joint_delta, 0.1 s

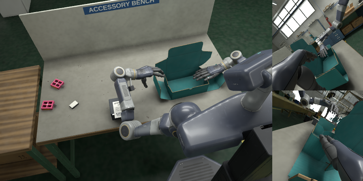R joints 40 53 -66 52 108 -86 -86, 504 -140 14, -14 40 -91, 4 92 39, 27, tips 49 106 74, 26 143 97, 4 153 102, -17 145 97, -40 123 85. L joints 55 55 -51 73 110 -96 -72, 487 220 172, 5 -49 -87, -8 86 -50, 96, tips 15 12 123, 21 -106 124, 4 -106 125, -13 -107 121, -27 -101 104. Torso joints 545. Base. Camera -312 444 1172, 60 -8 -79, -22 -97 -6

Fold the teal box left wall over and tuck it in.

R495498494491494500501504t505496503m500500500r500500500l500498503 L498501500498500500500500t500500500i500500500m500500500r500501500l499497498 B500500500
